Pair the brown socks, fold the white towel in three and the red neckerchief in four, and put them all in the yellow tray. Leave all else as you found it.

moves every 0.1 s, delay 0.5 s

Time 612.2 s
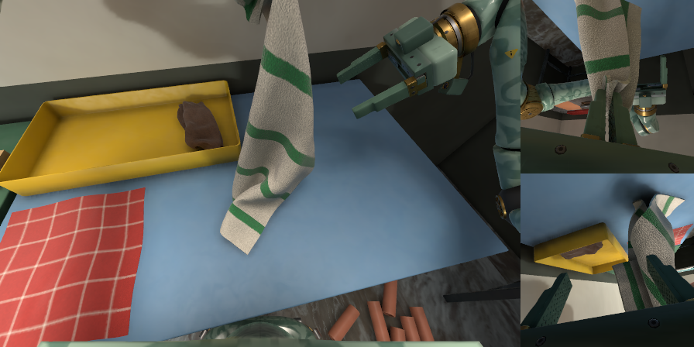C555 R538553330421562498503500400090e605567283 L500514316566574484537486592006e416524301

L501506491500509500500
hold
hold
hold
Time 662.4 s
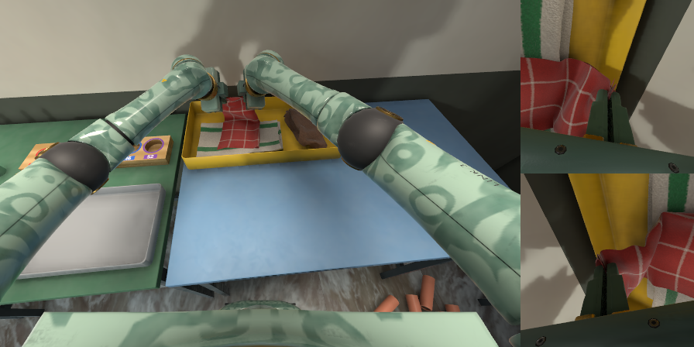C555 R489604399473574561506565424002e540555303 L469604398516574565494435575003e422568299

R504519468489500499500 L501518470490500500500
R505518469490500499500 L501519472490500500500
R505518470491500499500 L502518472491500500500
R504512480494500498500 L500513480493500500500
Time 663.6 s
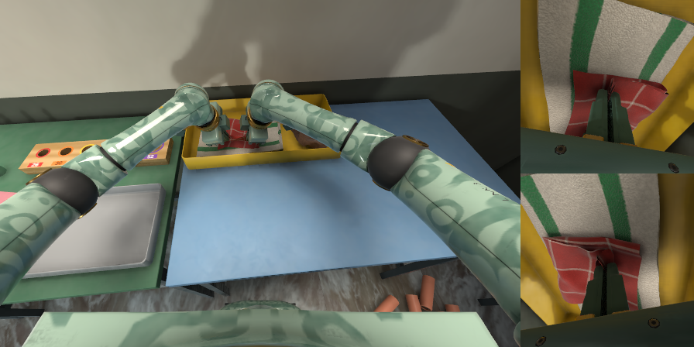C555 R491620370475590536508539408002e558567302 L472620370518590540493461592003e415576292

R499496497498500500500 L500496498498500500500
R501483494 L501483493e495491504
R503469490 L501469489
R506458486 L497458485
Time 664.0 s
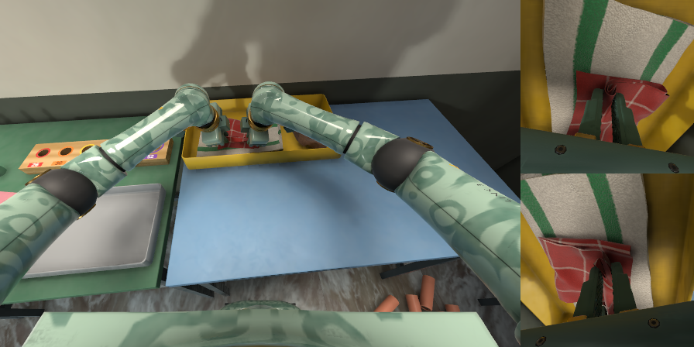C555 R492620368476590536508538408012e560568302 L471620370517590540492461592013e414576292

R511455483 L493454482
R519455481 L489455479
R527459480499501500509 L487458478499500500510
R535467479498502501500 L485466477499498498500
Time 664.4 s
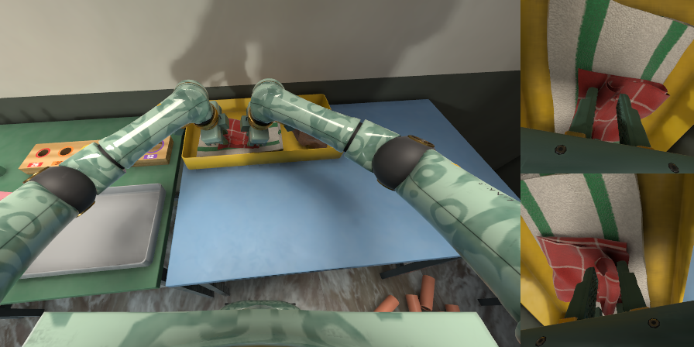C555 R492617366476591533508536407024e561567302 L471618368518591537493464593024e414575293

R542474479498503502508 L484473477498497497508
R547481480497504503500 L484479478498496497500
R549483480497504503509 L485482478498496497508
R550485480497504502500 L485484478498496497500
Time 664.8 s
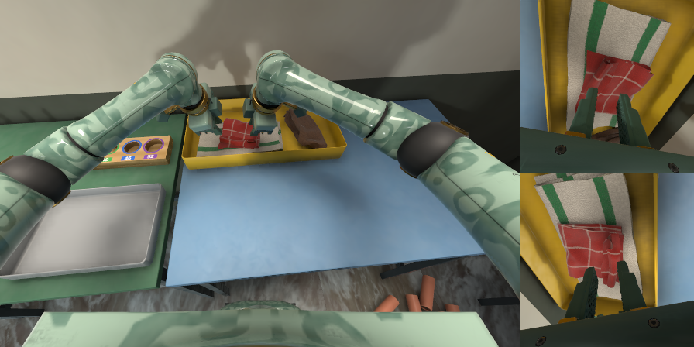C555 R497599360476591534508537407024e570560304 L469600361518591538492463593024e406568293

R549484480498504502507 L485484478499496497508
R549485480498504502500 L485484479499496497500
R550485480498504503508 L485483479498496497508
R550485480497504503500 L485483478498496497500
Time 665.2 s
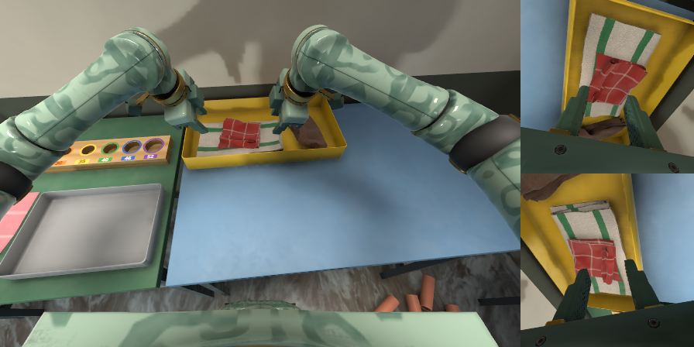C555 R510589353475591533504535407041e588555301 L463589354519591537489465593042e396562290

R546486482498504502500 L486485479499497498500
R529491488499502501500 L491491487499498499500
R511497495
R502500500499500500500
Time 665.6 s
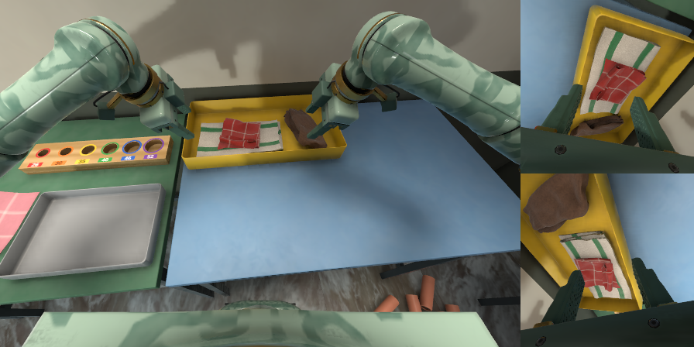C555 R533581344473591533497533406057e607552291 L456582344521590537481467592058e388558285

hold
R497501501500500500490 L501500501500500500489
R482508510501499499500 L505507510501501501500
R465516522502498498489 L510516522502503502488
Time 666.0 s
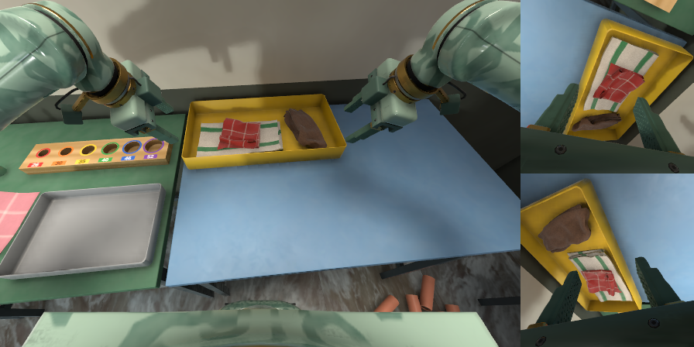C555 R550576337472590533491531405065e621547278 L451576337523590537475469592066e381553280

R455520529503497498500 L513521529503504502500
R454520529504497498489 L514521530503503503489
R454520528504497498500 L514520528504503503500
R454520528504497498489 L514520528504503503489
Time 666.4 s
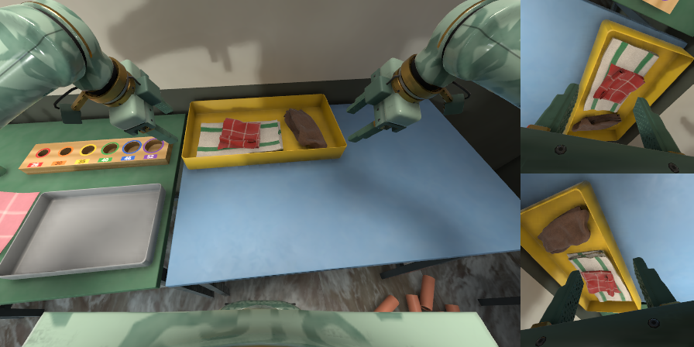C555 R550576337472590532491531405055e621547278 L451576337522590536475469592056e381553280

R454521529504496498500 L514520529504503502500
R454520529505496498489 L514520530504503502489
R454520528505497498500 L514520529504503503500
R454520528504497498488 L514521529503503503489
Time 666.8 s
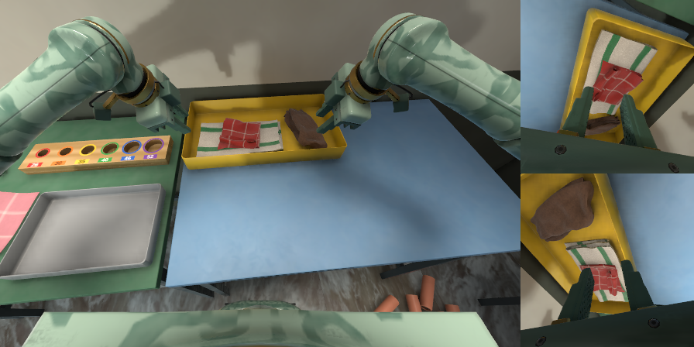C555 R534584347473590534496534406033e607553290 L456584347521590538480466592033e389559285

R457524528504497498500 L514524528503503503500
R461527527504497498500 L513527527504503502500
R470529522 L510529523503502502500
R480529517 L507529519
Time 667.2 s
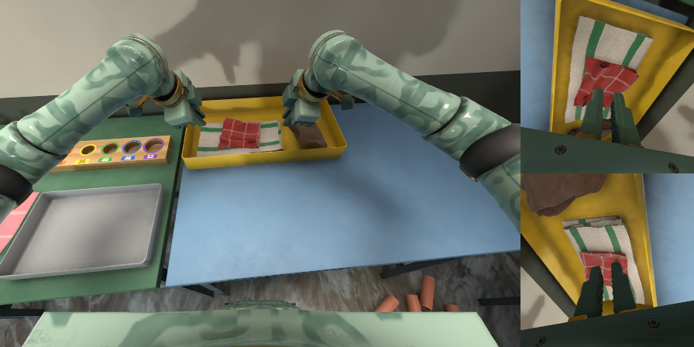C555 R516592360474590536502538408011e588558300 L462592359519589541486461591011e398564290

R488531514502500500500 L506531515501500500500
R492532512 L506532512
R495527505 L504526505
R497518498500500500500 L503518497500500500500
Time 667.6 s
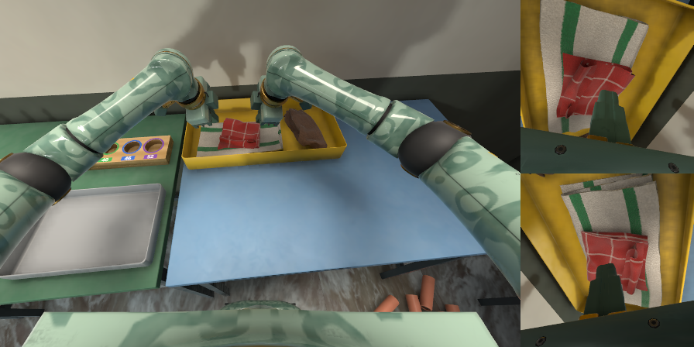C555 R500601370475589539506541409000e567561304 L467601370518589543491458590000e409569294

R499509492499500500500 L502509489499500500500
R501503488 L502502485
R502500486499500500500 L501500483499500500500
R502500485498500500500 L502500482498500500500
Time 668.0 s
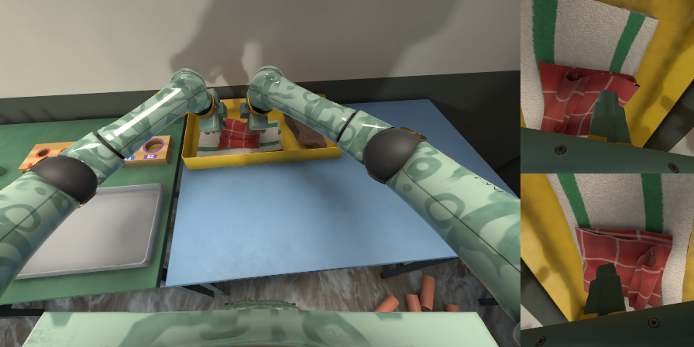C555 R491616378476588540508543410000e554564303 L470616378517588544493457590000e416573295

R502501485 L501500483498500499500
R501501484497500500500 L501500483498500499500
R501500483497500500500 L502501482497500500500
R501500483497500500500 L502501482497500500500
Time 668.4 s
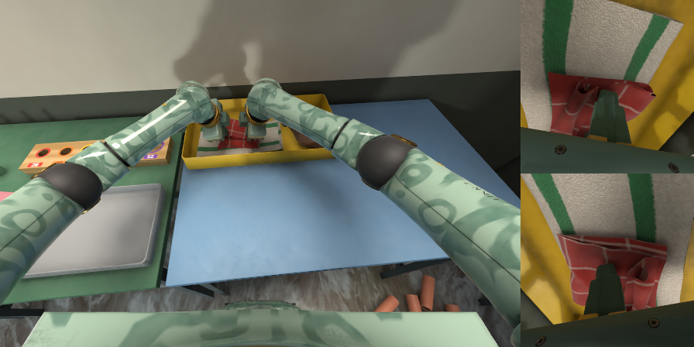C555 R491621375476589539508542410000e554567302 L471621375517588543493457590000e416575293

R502501483497500500500 L502501483497500500500
R502501484497500500500 L501500484497500500500
R501501490 L500500489
R501500496
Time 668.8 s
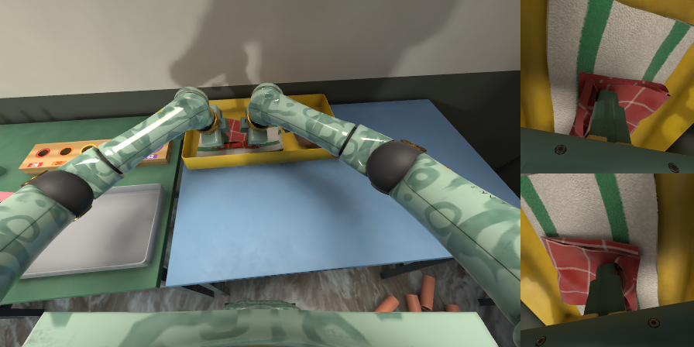C555 R491621369476590537508540409000e558569301 L472621368518589541493459591000e412577291

hold
hold
L501499500
hold
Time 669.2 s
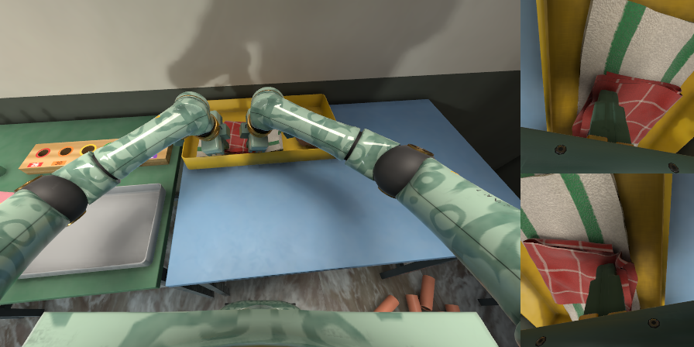C555 R492621362476591533508536407000e562571300 L472621361518591538493463593000e410578289

R499499500
L501499500
hold
hold
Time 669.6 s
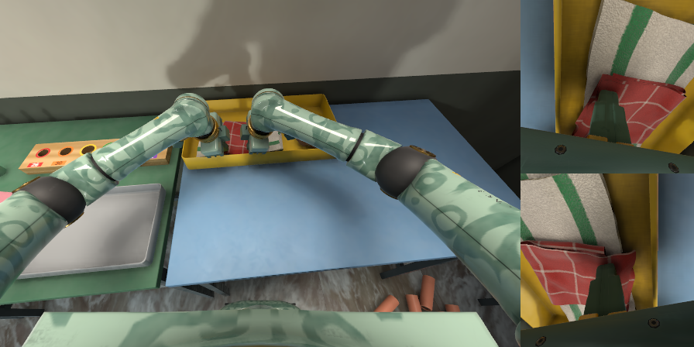C555 R492622362476591533508536407000e563571300 L472622360518591537492464593000e409578289

hold
R500499503 L499499501
R500499506 L499499503
R500499508 L500499504
R500499508 L500500504
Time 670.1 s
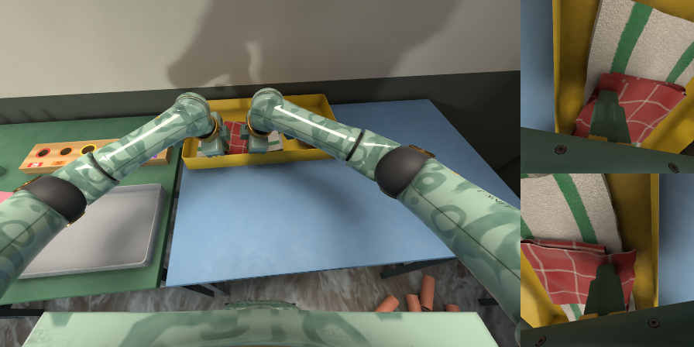C555 R492622362476591533508536407000e562571300 L473621360518591537493464593000e410578289

R500499508 L500499504
R500499507 L499499504
hold
R500499501
R500499500
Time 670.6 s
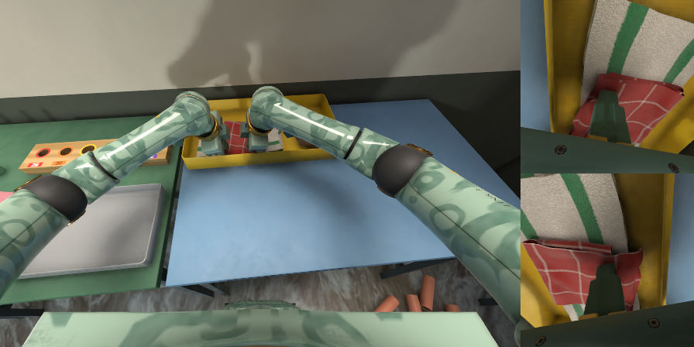C555 R492621364476591533508535407000e561570300 L472621361518591537493464593000e410578290

hold
hold
hold
hold
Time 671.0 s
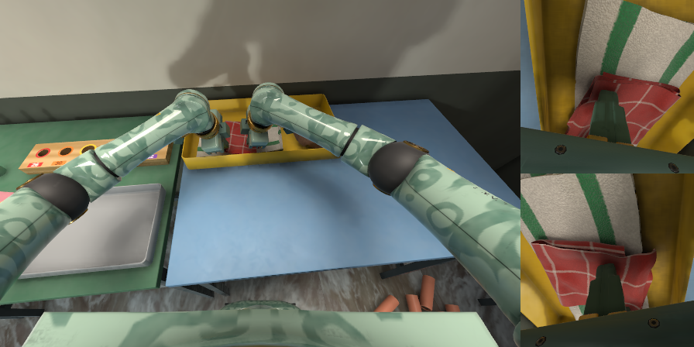C555 R492621367476591533508535407000e559569301 L472621363518591537492464593000e411577290

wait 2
R501483498 L500483498
R502466496 L499466495
R506455491e516480508 L496455490
R510454486 L493454485
R517455482 L490454481
R525458479499500500515 L487457479499500500515
R535464478499502501500 L485464479499498499500
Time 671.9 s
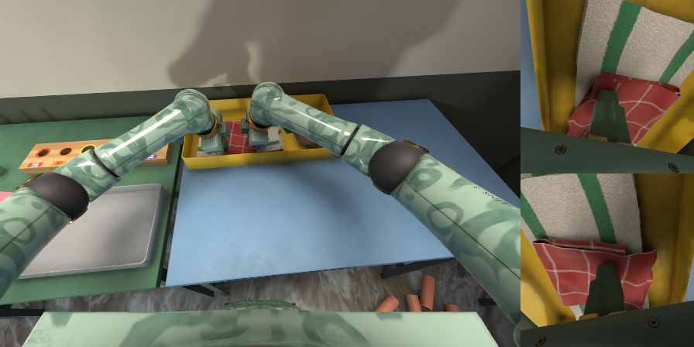C555 R492619366476591533508535407000e560568301 L472619362518591537493464593000e411576290

R542472478498503502521 L484471480499497497525
R547479478498504502500 L484479481498496497500e481491491
R549483479497504502513 L484482483498496497512
R550485479497504503500 L484484483498496497500
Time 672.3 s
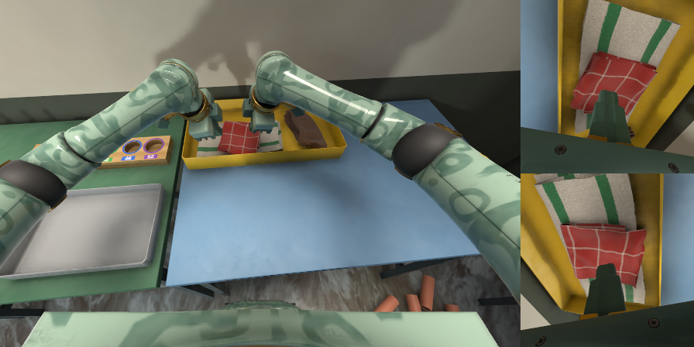C555 R496601362476591533508536407000e569561304 L470601357518591537492463593000e404569292

R550485479498504503513 L484484484499496497513
R550484479498504503500 L484485483499496497500
R550485479497504502513 L484485483498496497513
R551485479497504502500 L484484484498496497500
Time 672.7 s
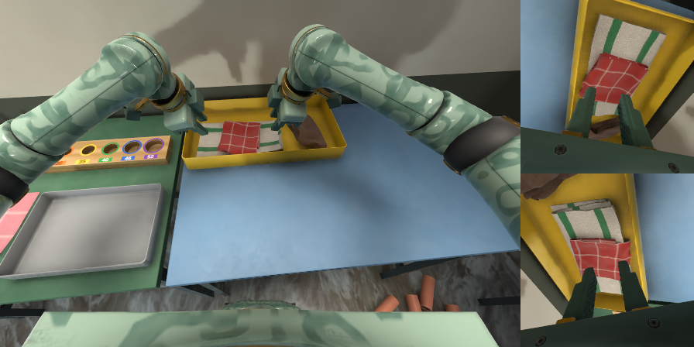C555 R512588353475591533503535406027e587556301 L463588349519591537488465593028e395563289

R548486480498504502500 L485485485499497498500
R530491487 L491490490499498499500
R511496495499501501500
hold
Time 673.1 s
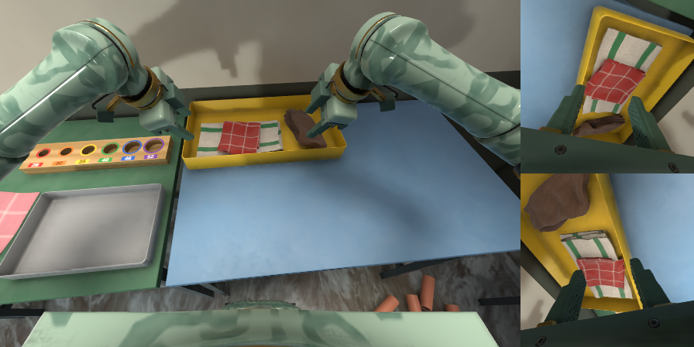C555 R533581344473590533496533406053e607553291 L456582342521590537481467592053e387559284

L500501500
hold
hold
R500500500
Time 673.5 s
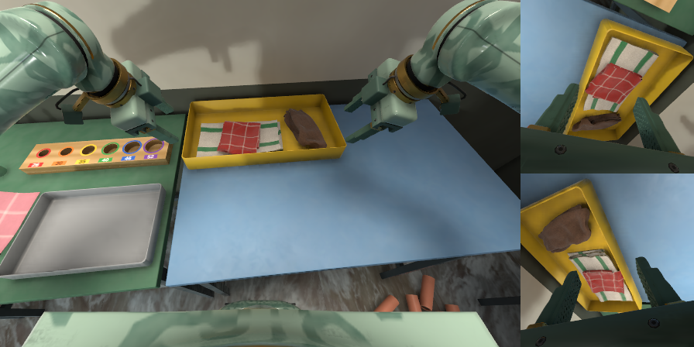C555 R550576337472590533491531405066e621548279 L451576337523590537475469592066e381554280

R501500500
hold
hold
hold
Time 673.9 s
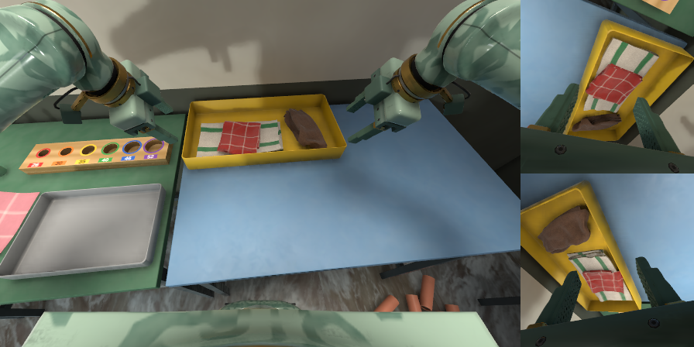C555 R551576337471590532490530405066e621548278 L451576336522590536475469592066e381554280

hold
hold
hold
hold
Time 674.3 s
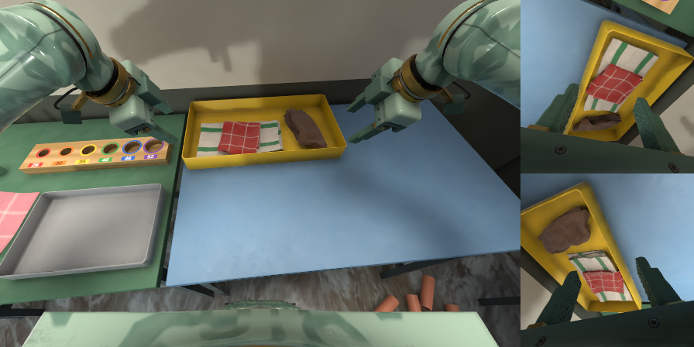C555 R551576337472590532490530405066e621548278 L451576336522590536475469592066e381554280

hold
hold
hold
hold
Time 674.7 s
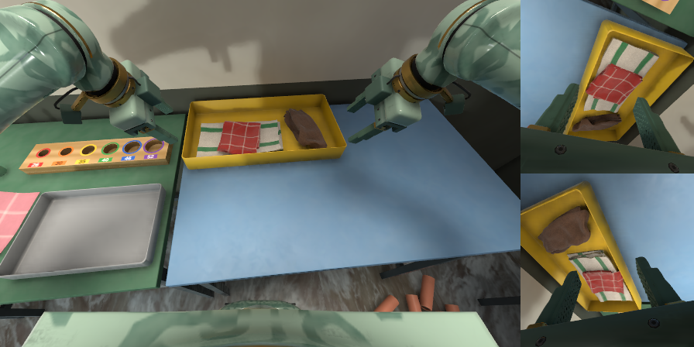C555 R551576337472590532490530405066e621548278 L451576336522590536475469592066e381554280

hold
hold
hold
hold
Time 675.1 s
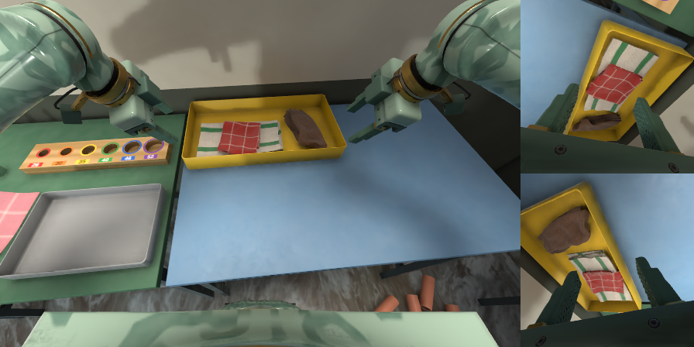C555 R551576337472590532490530405066e621548278 L451576336522590536475469592066e381554280

done
